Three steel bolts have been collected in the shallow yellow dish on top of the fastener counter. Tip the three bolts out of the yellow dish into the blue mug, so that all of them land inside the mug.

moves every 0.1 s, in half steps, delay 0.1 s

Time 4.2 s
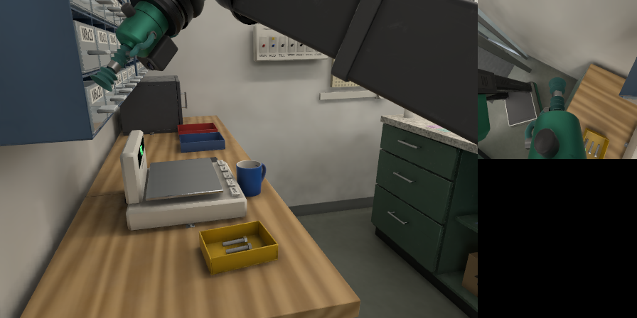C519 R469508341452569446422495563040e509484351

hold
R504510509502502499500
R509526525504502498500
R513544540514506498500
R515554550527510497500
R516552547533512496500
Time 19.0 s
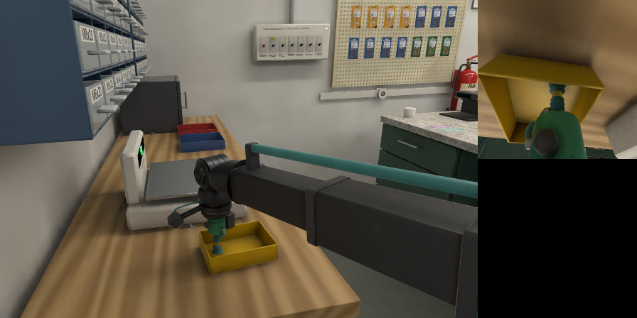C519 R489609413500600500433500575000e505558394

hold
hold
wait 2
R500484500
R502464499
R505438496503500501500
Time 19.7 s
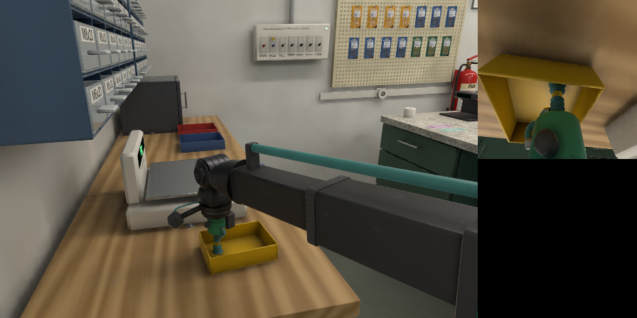C519 R489608413500600500433500575040e505557394

R508422492509500505500
R509424490516500512500
R510434487523500518500
R513440485527500521500
R514442483528500523500
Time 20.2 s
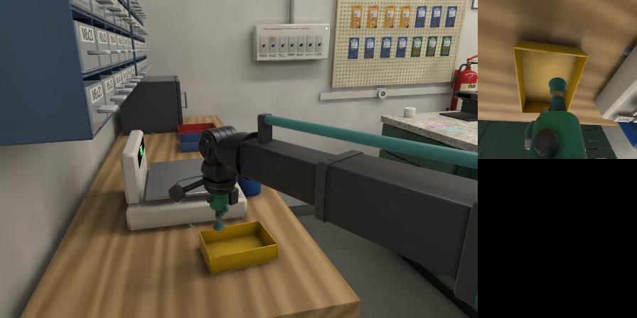C519 R491591411492599510434487574040e510543387

R517446479528500523500
R518448477529500522500
R521452473527500521500
R521458473524500520500
R522466475520500515500
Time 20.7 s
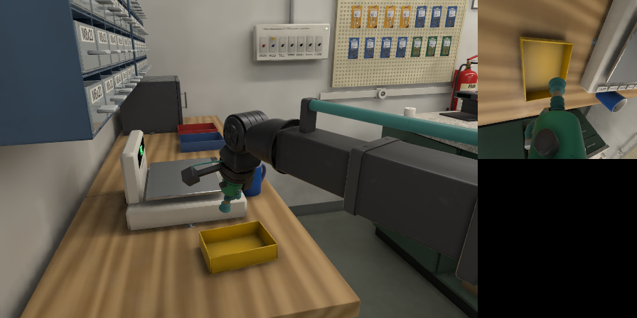C519 R495577406473590533439457567040e523534370

R517474479514500511500
R508486488507500506500
hold
R500500500
hold
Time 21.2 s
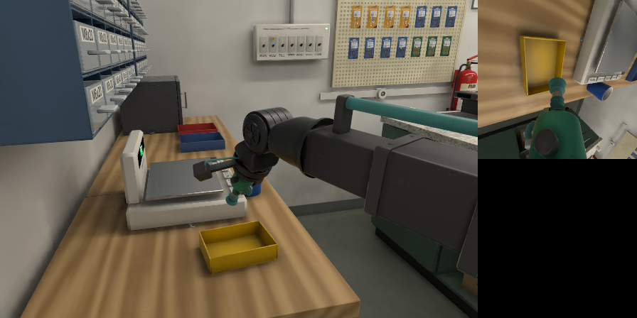C519 R498571402466584543444445562040e530532362

hold
hold
hold
hold
hold
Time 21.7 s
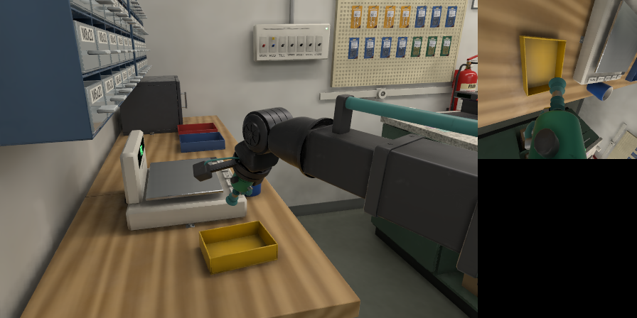C519 R498572402466584543444446562040e530532362

hold
hold
hold
hold
hold
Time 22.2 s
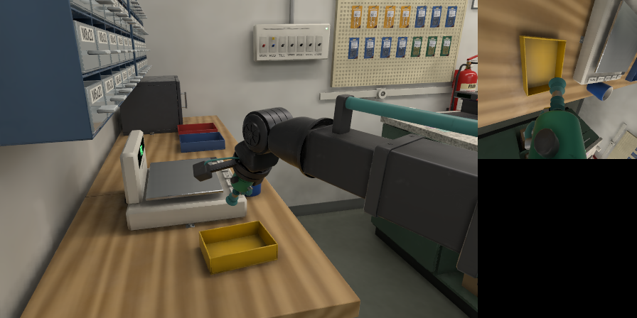C519 R498572402466584543444446562040e530532362

done
